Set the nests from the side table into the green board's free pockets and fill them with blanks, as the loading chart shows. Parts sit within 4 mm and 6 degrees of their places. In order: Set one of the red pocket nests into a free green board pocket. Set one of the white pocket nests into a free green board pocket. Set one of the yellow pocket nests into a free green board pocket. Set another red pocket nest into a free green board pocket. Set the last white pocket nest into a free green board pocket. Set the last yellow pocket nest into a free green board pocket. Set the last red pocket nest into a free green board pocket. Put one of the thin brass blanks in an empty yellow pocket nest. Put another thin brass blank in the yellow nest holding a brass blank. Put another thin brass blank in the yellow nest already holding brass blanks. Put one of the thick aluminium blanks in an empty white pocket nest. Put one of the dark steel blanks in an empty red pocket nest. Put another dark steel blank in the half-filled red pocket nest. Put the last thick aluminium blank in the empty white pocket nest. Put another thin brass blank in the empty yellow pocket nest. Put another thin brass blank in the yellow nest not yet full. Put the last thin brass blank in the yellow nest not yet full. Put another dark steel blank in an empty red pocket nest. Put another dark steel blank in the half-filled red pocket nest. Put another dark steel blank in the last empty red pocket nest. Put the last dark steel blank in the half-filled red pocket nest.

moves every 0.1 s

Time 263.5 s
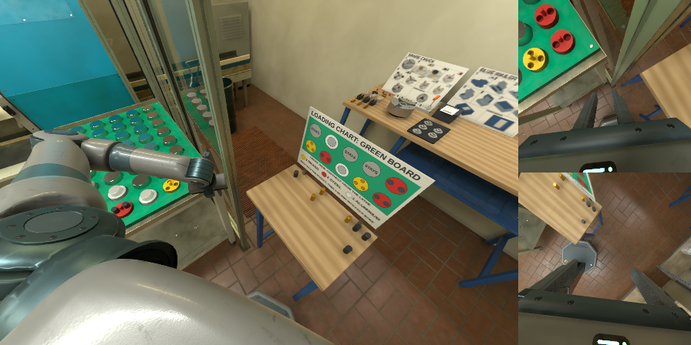C551 R608571253500600500591500458128e656528188 L449664354493595532598500521034e371578331 E525550

L575499492503513500500
L575498492502513500500
L575498491502512500500
L575498491502512500500e571526528
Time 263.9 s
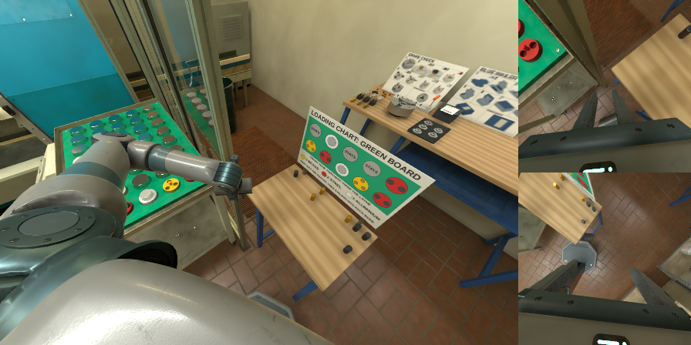C551 R608571253500600500591500458128e656528188 L476663351498594535600500505034e392589342 E525550

L575499490502512500500e572523524
L575499489502513500500e574520520
L574499489502513500500e573517516
L574499488502512499500e573515512
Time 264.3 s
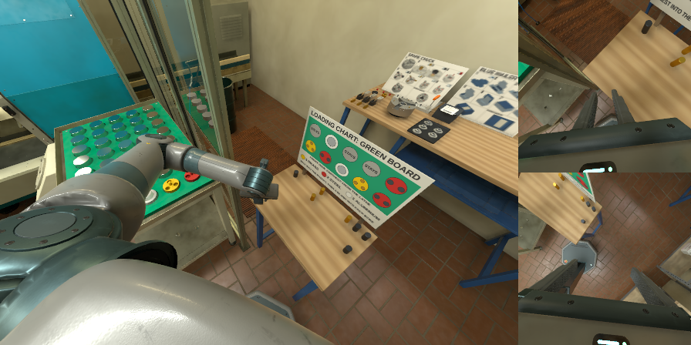C551 R607571253500600500591500458128e656528187 L500664348503593537600501491034e415596349 E525550

L574498488502512499500e571512509
L574498487502512499500e571509506
L574498487502512499500e570507502
L574498486502511499500e569505499
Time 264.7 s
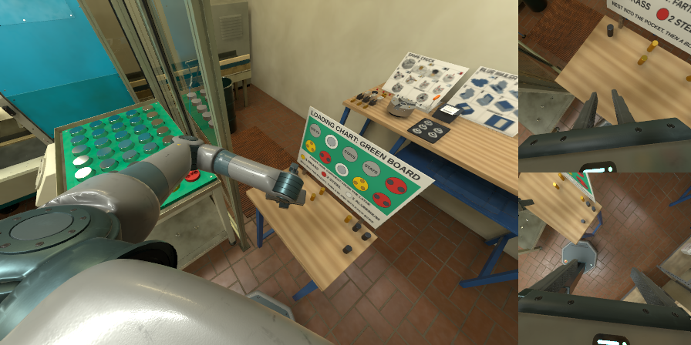C551 R607571253500600500591500458128e656528187 L524663345508592538598501478034e438599352 E525550

L574498486502511499500e568503496
L573499485502511499500e567502493
L572499486502510499500e564500491
L571500486502510498500e562499488
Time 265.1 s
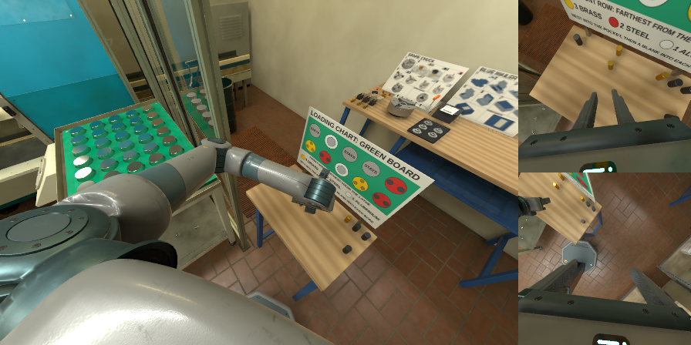C551 R607571253500600500591500458128e655528188 L548664340513591539594501467034e460600350 E525550

L565503487502508498500e556500486
L555508488501506498500
L540512491501504499500
L524513494
